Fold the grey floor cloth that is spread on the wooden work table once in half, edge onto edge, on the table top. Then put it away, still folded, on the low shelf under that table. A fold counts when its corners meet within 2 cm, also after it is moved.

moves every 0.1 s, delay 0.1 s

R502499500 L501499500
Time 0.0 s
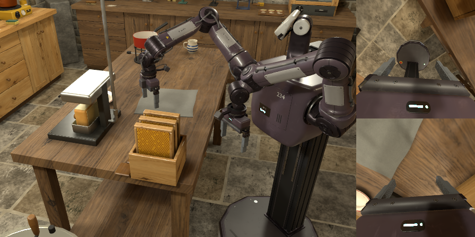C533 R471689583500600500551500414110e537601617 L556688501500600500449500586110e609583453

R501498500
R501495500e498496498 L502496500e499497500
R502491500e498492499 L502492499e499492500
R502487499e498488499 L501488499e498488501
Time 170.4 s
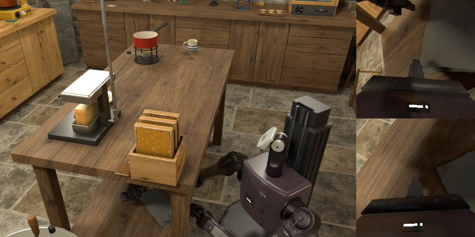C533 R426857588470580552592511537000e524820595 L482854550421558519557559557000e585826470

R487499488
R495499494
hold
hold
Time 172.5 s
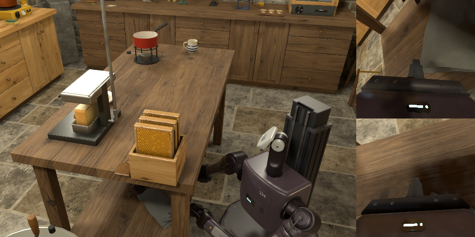C533 R429856599441579516534507594000e541826613 L482854550421558519557559557000e585826470

R507498511501482500500
R507497510501482500500
R507498511501482500500
R507498511501482499500e504494510
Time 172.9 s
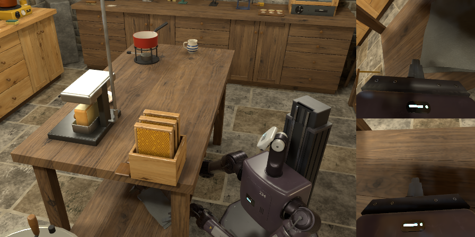C533 R432856604438579499506505600000e546824620 L482854550421558519557559557000e585826470

R508498511501481499500e502494509
R508499510501481500500
R508499510501483500500
R507501508501486500500
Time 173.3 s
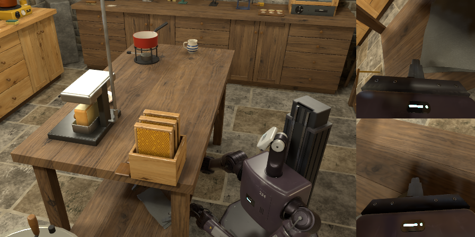C533 R435856610442579482474503597000e548820627 L482854549421558519557559557000e585826470

R505504506501489500500
R503507504500494500500
R502510501500498500500
R502511499
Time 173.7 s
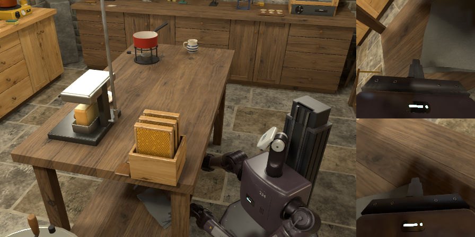C533 R437858611444579476464503593000e548818628 L482854550421558519557559557000e585826470

R502510499
R501507499500500500500
R500504499
R500501499
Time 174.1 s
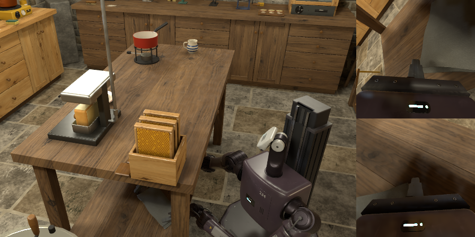C533 R437863611444580476464503593000e549819628 L482854550421558519557559557000e585826470

hold
R501499500
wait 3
R501499499
R502499498
R503499496
